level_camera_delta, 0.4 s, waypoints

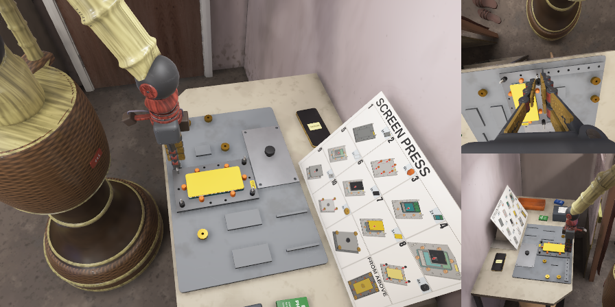R -130 690 467, 0 100 1, -11 -1 99, 11. Base. Camera 779, 1 82 58, 100 -2 0

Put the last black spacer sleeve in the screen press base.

R498505497499499500496 B500500500
